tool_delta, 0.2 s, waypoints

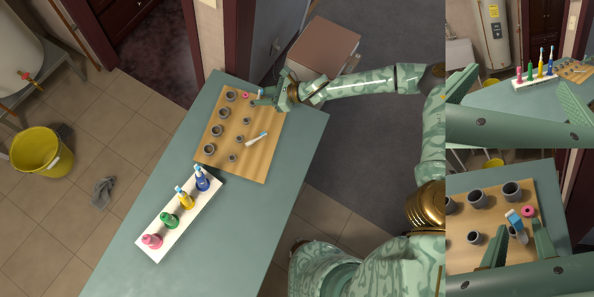R 101 871 522, -78 58 24, 30 0 95, 33. L 22 573 -332, -51 7 86, 84 28 47, 110. Base. Camera 1781, -3 93 36, 100 3 0

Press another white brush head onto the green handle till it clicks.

R500500501500500500467 L500500500
